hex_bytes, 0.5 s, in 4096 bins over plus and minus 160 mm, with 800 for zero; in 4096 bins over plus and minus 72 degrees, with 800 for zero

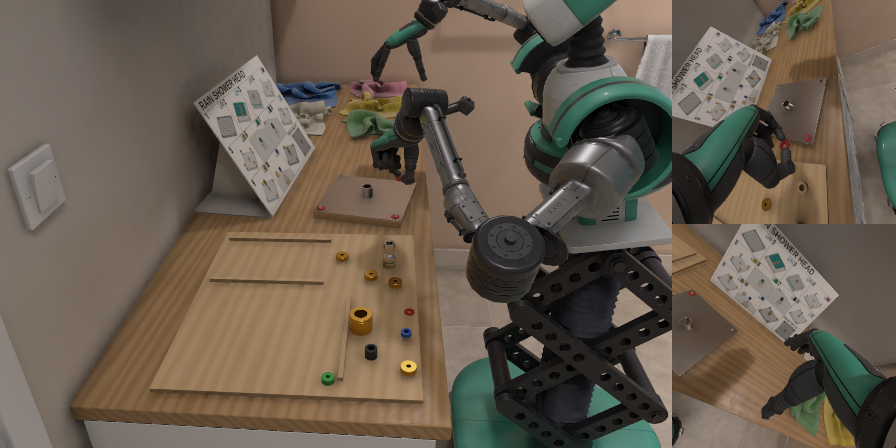R 148 386 1430, 0 100 0, -99 0 10, 96, tips 15 -12 123, 21 106 124, 4 106 125, -13 107 122, -28 104 102. L 115 500 1062, 1 100 0, 41 0 -91, 5, tips 18 -32 107, 18 -60 108, 7 -44 65, -10 -41 58, -21 -41 52. Base. Camera 625, -1 49 87, 100 3 0

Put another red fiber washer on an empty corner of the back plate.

8008008008008008000008008008008008008008008008008008008008008008008147C87DB7FD7F37E7FFF800800800800800800800800800800800800800800800800800800
